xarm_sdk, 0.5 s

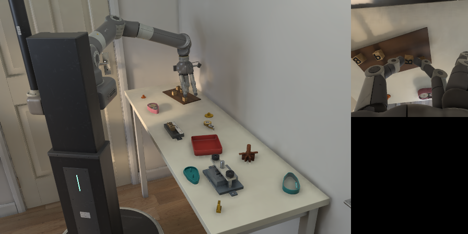R 616 -335 57, -5 -2 -100, -92 -39 6, 21, tips 0 -25 176, 30 123 159, 0 20 178, -30 124 157. Base. Camera -1171 -641 749, 88 19 -43, 18 -98 -5
arm.set_servo_cartesian([615.6, -334.6, 57.2, 176.8, 0.1, -67.3])
arm.set_gripper_position(119)
arm.move_thumb(0.0, -25.0, 175.9)
arm.move_index(30.3, 122.8, 158.7)
arm.move_middle(0.0, 19.6, 178.0)
arm.move_ring(-30.3, 124.4, 157.0)
base.move(0.0, 0.0, 0.0)

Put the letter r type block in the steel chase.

arm.set_servo_cartesian([504.1, -337.3, 102.5, 176.8, 0.0, -41.7])
arm.set_gripper_position(24)
arm.move_thumb(0.0, -15.0, 172.9)
arm.move_index(30.3, 109.9, 169.4)
arm.move_middle(0.0, 5.6, 173.0)
arm.move_ring(-30.3, 109.8, 168.5)
base.move(-0.1, 0.0, 0.0)
